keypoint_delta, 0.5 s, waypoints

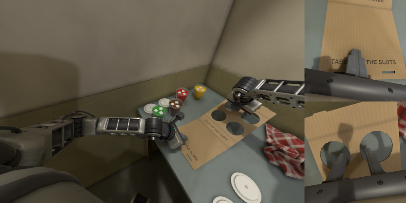R 446 381 371, 52 82 25, 43 0 -90, 42. L 152 454 260, 70 68 19, 26 0 -96, 0. Base. Camera 472, 0 66 75, 100 0 0

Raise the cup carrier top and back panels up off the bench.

R510516507502500499502499499 L500509500495505499495506499 B500500500
